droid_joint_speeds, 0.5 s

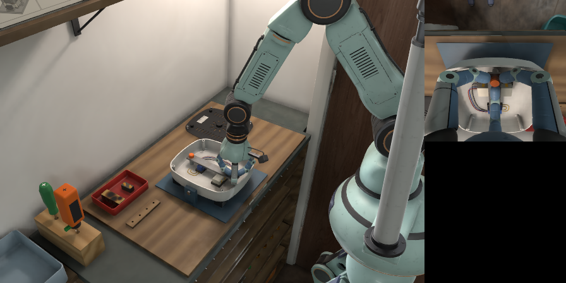R joints -21 25 125 -6 23 -34, 358 143 75, 1 0 -100, 50 87 1, 19, tips 0 -18 132, 15 8 132, -15 9 132. Torso joints 299. Base. Camera -89 901 892, 45 -65 -61, -82 -57 0

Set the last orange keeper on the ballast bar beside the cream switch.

[0.00, -0.06, 0.00, 0.01, 0.06, -0.01, 0.84, 0.000, -0.002, 0.001, 0.002, 0.002, 0.000, 0.000, 0.000, 0.000, 0.000, 0.000, 0.000, 0.000]
